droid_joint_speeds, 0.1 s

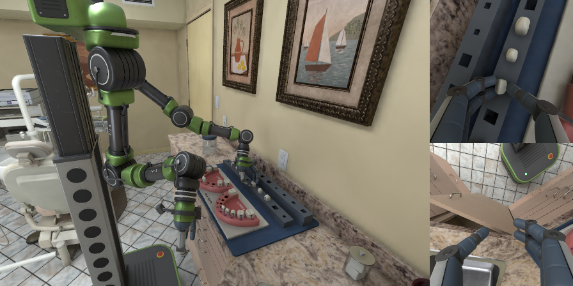R joints 51 -17 133 -37 -97 -123, 204 -478 131, 0 1 -100, 49 87 0, 41, tips 0 -29 146, 12 28 146, -12 28 147. L joints -28 45 34 34 -88 28, 631 -174 58, 30 -36 -88, -94 -26 -22, 16, tips 0 17 145, 12 -17 146, -12 -15 147. Torso joints 721. Base. Camera 108 -921 634, 35 86 -37, 93 -38 1

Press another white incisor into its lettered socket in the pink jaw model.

[0.00, 0.00, 0.00, 0.00, 0.00, 0.00, 0.68, 0.000, 0.000, 0.000, 0.000, 0.000, 0.000, 0.000, 0.000, 0.000, 0.00, 0.00, 0.00, 0.00, 0.00, 0.00, 0.92, 0.000, -0.011, 0.010, 0.000, 0.011, 0.010, 0.000, -0.023, 0.002, 0.000, 0.000, 0.000, 0.00]
